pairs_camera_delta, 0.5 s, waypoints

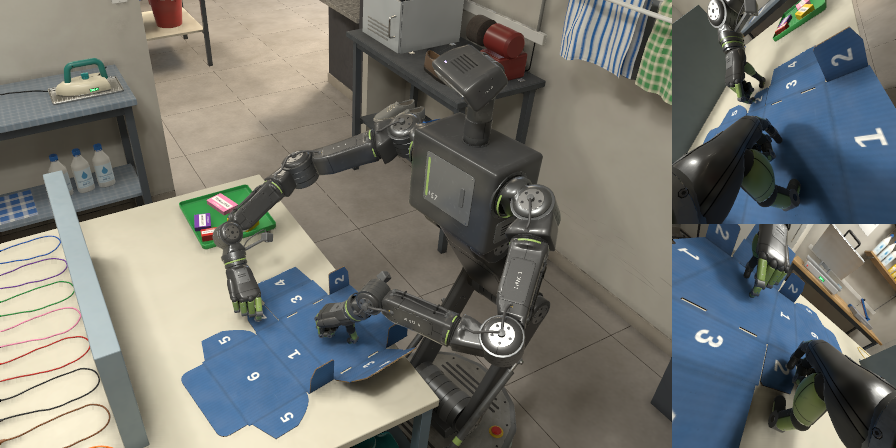R -217 240 1658, 6 87 50, 40 43 -81, 27, tips 16 18 106, 16 76 107, 6 44 74, -10 40 66, -22 39 60. L 0 284 1580, 0 80 60, 88 28 -37, 40, tips 16 -9 116, 14 -85 118, 6 -44 74, -10 -40 66, -22 -39 60. Base. Camera 1180, 0 -80 -60

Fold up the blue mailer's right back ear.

R: position x=+11 y=+7 z=-8 rotation rx=-0.1 ry=+0.6 rz=-0.5 grip=+1 thumb thumb_x=+1 thumb_y=-1 thumb_z=+0 index index_x=+0 index_y=+0 index_z=+1 middle middle_x=+0 middle_y=+0 middle_z=+0 ring ring_x=+0 ring_y=+0 ring_z=+0 little little_x=+0 little_y=+0 little_z=+0 | L: position x=+3 y=+11 z=+9 rotation rx=+0.5 ry=+0.3 rz=-0.4 grip=-15 thumb thumb_x=+1 thumb_y=-4 thumb_z=+1 index index_x=+1 index_y=+1 index_z=+1 middle middle_x=+0 middle_y=+0 middle_z=+0 ring ring_x=+0 ring_y=+0 ring_z=+0 little little_x=+1 little_y=-1 little_z=+0 | base forward=+0 left=+0 turn_left=+0.0
